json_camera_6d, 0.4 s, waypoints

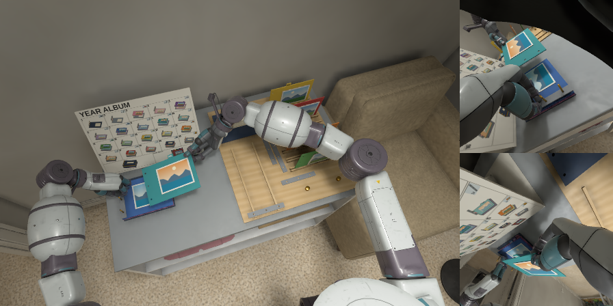R -154 5 1037, -81 58 -10, 15 38 91, 0, tips 22 49 153, 30 66 155, 6 68 154. L -431 155 1073, 3 43 90, -96 27 -10, 0, tips 22 -48 152, 30 -67 153, 6 -71 154. Base. Camera 1080, 0 -44 -90
{"right": {"position": [-0.154, 0.005, 1.037], "rotation": [-0.568, -0.722, 0.395, 0.154, 0.378, 0.913], "gripper": 0.000, "thumb": [0.022, 0.049, 0.153], "index": [0.030, 0.066, 0.155], "middle": [0.006, 0.068, 0.154]}, "left": {"position": [-0.431, 0.155, 1.073], "rotation": [0.286, 0.860, -0.422, -0.958, 0.271, -0.097], "gripper": 0.000, "thumb": [0.022, -0.048, 0.152], "index": [0.030, -0.067, 0.153], "middle": [0.006, -0.071, 0.154]}, "base": [0.000, 0.000, 0.000]}

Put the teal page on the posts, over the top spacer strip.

{"right": {"position": [-0.153, 0.005, 1.036], "rotation": [-0.568, -0.722, 0.395, 0.152, 0.380, 0.912], "gripper": 0.000, "thumb": [0.025, 0.072, 0.144], "index": [0.029, 0.050, 0.148], "middle": [0.007, 0.060, 0.150]}, "left": {"position": [-0.431, 0.157, 1.077], "rotation": [0.287, 0.860, -0.421, -0.958, 0.269, -0.104], "gripper": 0.000, "thumb": [0.023, -0.053, 0.150], "index": [0.030, -0.065, 0.152], "middle": [0.006, -0.068, 0.153]}, "base": [0.000, 0.000, 0.000]}
